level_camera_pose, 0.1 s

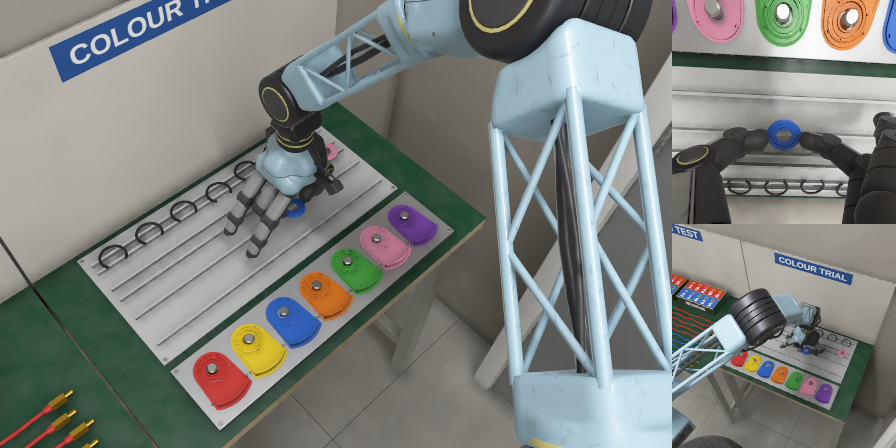R -26 915 685, -2 100 0, -72 -1 -69, 36, tips 0 -31 158, 30 116 164, 0 28 161, -30 116 163. Camera 951, 5 81 58, 100 -6 0
R494729421498600500428499431036t500500500i500500500m500500500r500500500

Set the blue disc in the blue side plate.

R493729407498600499428498431033t500501500i500501499m500498500
